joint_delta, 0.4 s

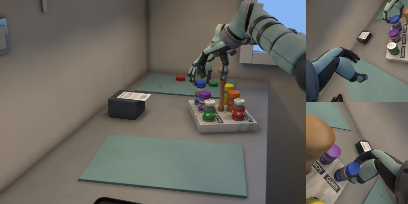R joints 99 62 -68 80 108 -72 33, 667 -180 125, 0 0 -100, 87 49 0, 40, tips 13 13 104, 20 65 105, 5 65 105. L joints 117 64 -71 97 113 -92 75, 583 120 239, 1 -1 -100, -97 26 -1, 47, tips 13 -10 104, 20 -69 105, 6 -69 106. Torso joints 158. Base. Camera 452 1140 530, 28 -90 -35, -96 -29 -1

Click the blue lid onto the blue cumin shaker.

R527460482433553426495485t501512499i500494500m500494499 L499500500499500501499501t500500500i500500500m500500500 B500500500
